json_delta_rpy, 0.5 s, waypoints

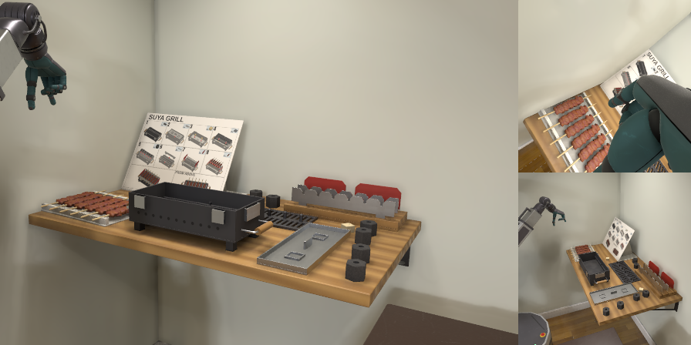R 619 -5 331, 0 0 -100, 100 0 0, 65, tips 15 -10 122, 16 103 119, 6 37 88, -9 32 80, -19 33 74. Base. Camera -617 -646 427, 98 6 -20, 7 -100 3

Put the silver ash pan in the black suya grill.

{"arm": {"position": {"x": -5.2, "y": -48.7, "z": 3.8}, "grip": 0.47, "thumb": {"thumb_x": 0.1, "thumb_y": 15.8, "thumb_z": 0.1}, "index": {"index_x": -1.0, "index_y": -14.4, "index_z": 3.9}, "middle": {"middle_x": 0.1, "middle_y": -0.1, "middle_z": -0.2}, "ring": {"ring_x": -0.4, "ring_y": -0.1, "ring_z": -2.2}, "little": {"little_x": 1.7, "little_y": -1.3, "little_z": -3.4}}}
